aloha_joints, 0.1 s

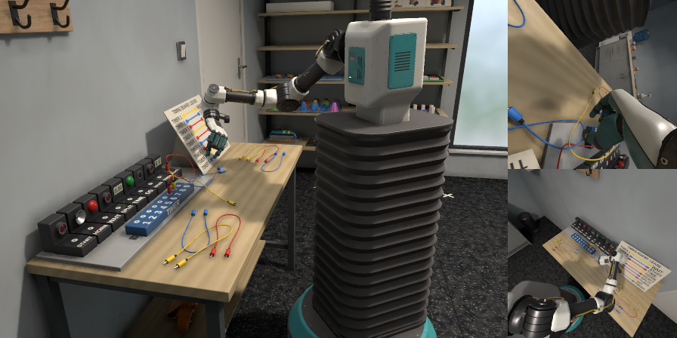R joints 19 48 80 94 -95 -127, 451 -399 832, 48 23 -85, -43 90 0, 14, tips 15 26 124, 15 67 125, 7 43 74, -9 40 66, -21 39 59. Torso joints 336. Base. Camera 810 1070 1307, -32 -88 -34, -94 35 -3
[0.328, 0.836, 1.403, 1.636, -1.651, -2.218, 0.15, 0.015, 0.026, 0.124, 0.015, 0.067, 0.125, 0.007, 0.043, 0.074, -0.009, 0.040, 0.066, -0.021, 0.039, 0.059, 0.336, 0.000, 0.000, 0.000]

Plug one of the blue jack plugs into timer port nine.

[0.332, 0.827, 1.412, 1.627, -1.652, -2.207, 0.14, 0.015, 0.026, 0.124, 0.015, 0.067, 0.125, 0.006, 0.043, 0.074, -0.009, 0.040, 0.066, -0.021, 0.039, 0.059, 0.336, -0.016, -0.024, -0.052]
